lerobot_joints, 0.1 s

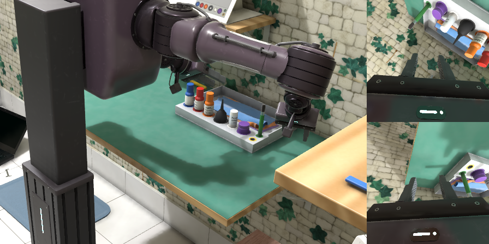R joints 86 82 -111 113 -36 -11 88, 484 -322 121, 46 21 -86, -42 91 0, 47. L joints 23 26 -80 126 55 -60 44, 432 -50 211, 79 -36 -50, 4 85 -53, 41. Torso joints 810. Base. Camera -694 -990 852, 64 61 -48, 71 -71 5
{"right_j1.pos": 85.6, "right_j2.pos": 82.4, "right_j3.pos": -110.7, "right_j4.pos": 113.4, "right_j5.pos": -36.0, "right_j6.pos": -11.3, "right_j7.pos": 88.5, "right_grip.pos": 43, "left_j1.pos": 23.1, "left_j2.pos": 26.1, "left_j3.pos": -80.2, "left_j4.pos": 125.9, "left_j5.pos": 54.9, "left_j6.pos": -60.0, "left_j7.pos": 43.7, "left_grip.pos": 38, "t1.pos": 809.9, "forward.pos": 0.0, "left.pos": 0.0, "turn_left.pos": 0.0}

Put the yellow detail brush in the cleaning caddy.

{"right_j1.pos": 85.6, "right_j2.pos": 82.4, "right_j3.pos": -110.6, "right_j4.pos": 113.4, "right_j5.pos": -36.1, "right_j6.pos": -11.3, "right_j7.pos": 88.5, "right_grip.pos": 43, "left_j1.pos": 20.3, "left_j2.pos": 29.6, "left_j3.pos": -77.4, "left_j4.pos": 130.5, "left_j5.pos": 56.5, "left_j6.pos": -59.3, "left_j7.pos": 48.2, "left_grip.pos": 40, "t1.pos": 809.4, "forward.pos": 0.0, "left.pos": 0.0, "turn_left.pos": 0.0}
